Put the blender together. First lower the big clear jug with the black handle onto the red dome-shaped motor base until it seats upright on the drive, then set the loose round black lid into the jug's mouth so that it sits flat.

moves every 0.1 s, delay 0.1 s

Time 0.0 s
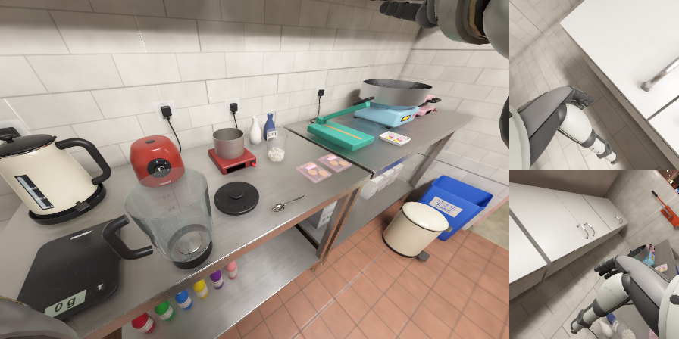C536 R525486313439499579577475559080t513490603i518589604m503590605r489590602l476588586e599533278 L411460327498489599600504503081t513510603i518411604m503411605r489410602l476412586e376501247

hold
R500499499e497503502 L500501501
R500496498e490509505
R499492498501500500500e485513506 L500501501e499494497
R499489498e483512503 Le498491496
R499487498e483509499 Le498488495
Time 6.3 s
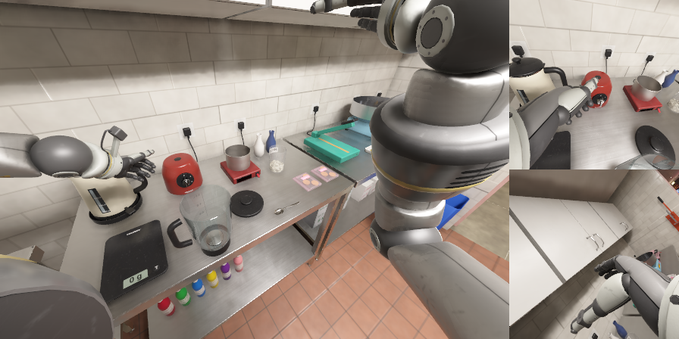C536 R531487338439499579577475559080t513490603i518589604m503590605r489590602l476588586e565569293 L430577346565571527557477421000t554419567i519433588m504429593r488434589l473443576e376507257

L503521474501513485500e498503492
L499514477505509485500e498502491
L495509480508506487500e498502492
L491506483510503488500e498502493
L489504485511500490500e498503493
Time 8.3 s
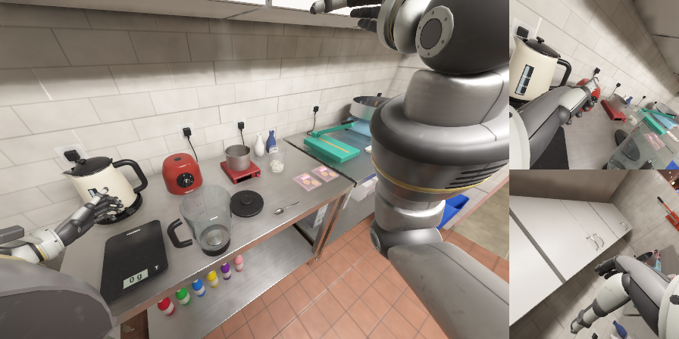C536 R531487338439499579577475559080t513490603i518589604m503590605r489590602l476588586e565569293 L415586322586527544545500411000t554419567i519433588m504429593r488434589l473443576e373511245

L524512488506492492500
L529515485507490490500
L532517484508488490500
L532518485508488490500
L531518487508488489500
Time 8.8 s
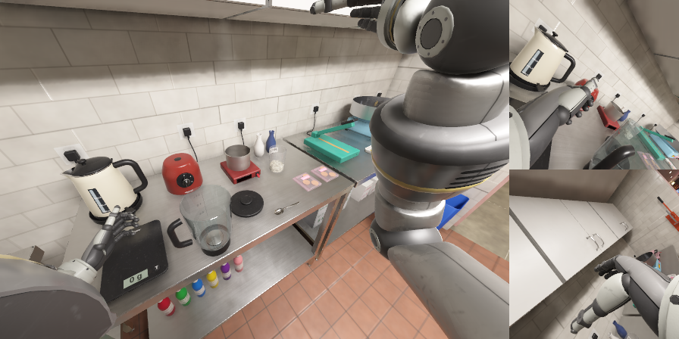C536 R531487338439499579577475559080t513490603i518589604m503590605r489590602l476588586e565569293 L429593316579507561561502421000t554419567i519433588m504429593r488434589l473443576e370526253

L530517492508488489500
L531515506507489491500
L531513518506492493500
L526507522504496496500
L519502519
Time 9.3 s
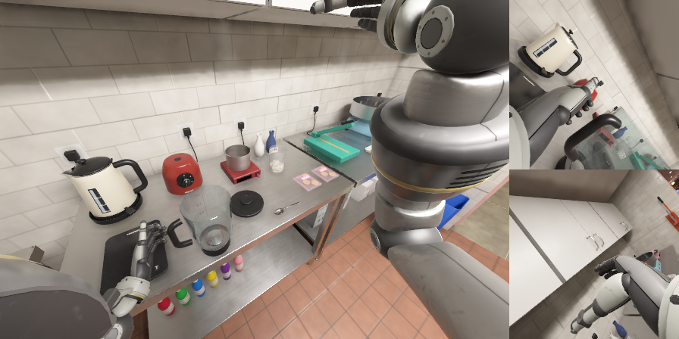C536 R531487338439499579577475559080t513490603i518589604m503590605r489590602l476588586e565569293 L445601318566487574575500433000t554419567i519433588m504429593r488434589l473443576e376556270

L515500513
L513500508
L513500503
L512500499
L508500498
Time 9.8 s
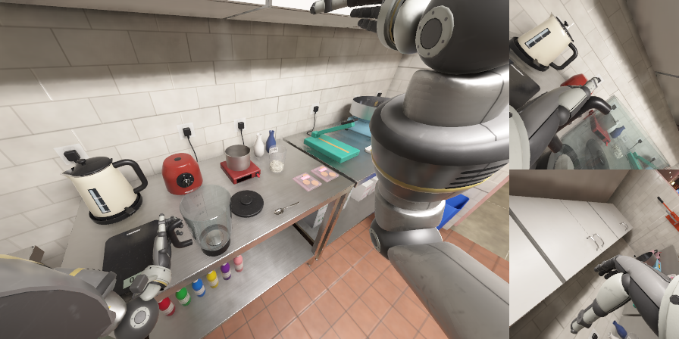C536 R531487338439499579577475559080t513490603i518589604m503590605r489590602l476588586e565569293 L453601323566486574575500434000t554419567i519433588m504429593r488434589l473443576e381563275

hold
hold
hold
Li500508496m500509496r501509496l501506496
Li500511494m500512494r501512494l502509494
Li499511494m500512493r501511493l501508494
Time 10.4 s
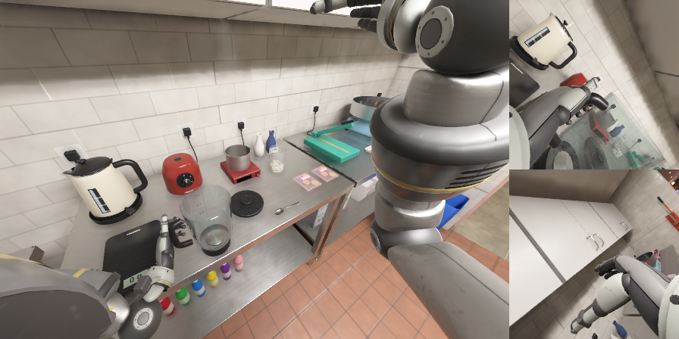C536 R531487338439499579577475559080t513490603i518589604m503590605r489590602l476588586e565569293 L454601323566486574575500434000t554419567i519435587m504432592r489436588l473444575e382564276

Li499509493m500510492r501509492l500500501
Li500508492m500509491r500508491
Li500507492m500508491r500507491
Li500505491m500506491r500506491
Li500505491m500505490r500505491
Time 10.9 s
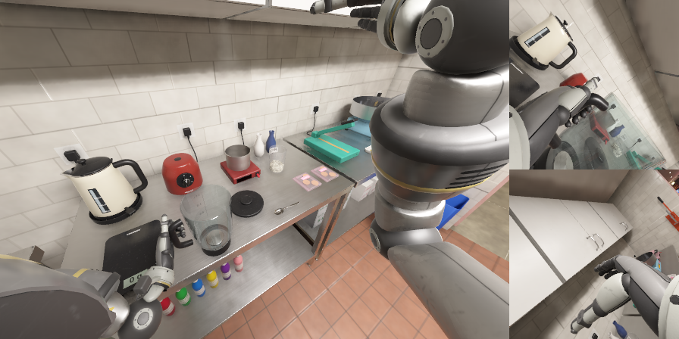C536 R531487338439499579577475559080t513490603i518589604m503590605r489590602l476588586e565569293 L454601323566486574575500434000t554419567i519450575m504449579r490453574l474448574e382564276

Li500505491m500505490r500505490
Li500500501m500506490r500505490
Lm500505490r500504490
Li500500499m501500500r501500500l500502498
Li500501499m500500499r500500499
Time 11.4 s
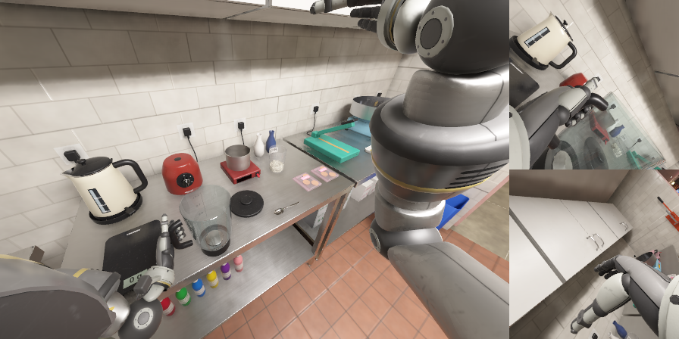C536 R531487338439499579577475559080t513490603i518589604m503590605r489590602l476588586e565569293 L454601323566486574575500434000t554419567i519454569m504458563r490461559l474448574e382564276

Li500501498m500500499r500500499l500503498
Li500501497r499500498l501503498
Lm500500498l501503498
Lm500501497r500500498l500502498
Li500501497
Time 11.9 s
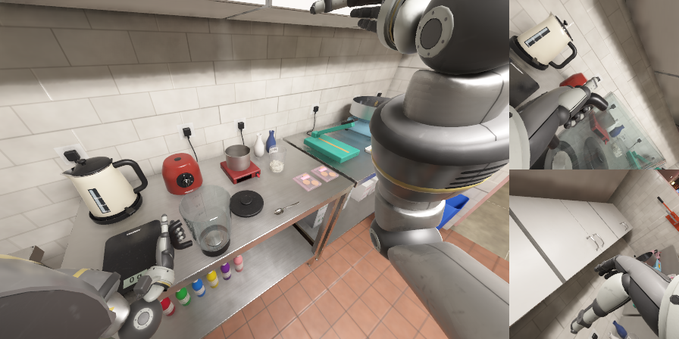C536 R531487338439499579577475559080t513490603i518589604m503590605r489590602l476588586e565569293 L454601323566486574575500434000t554419566i519456565m504458563r490461559l475453570e382564276

Lr500500498l500501499
Li500501497m500500497l501502498
Li500501497r500500498l501502497
L500497500500498500500l500502498
L499492502500495500500m500500497r500500498
L498484504501491500500r500500498l500501499
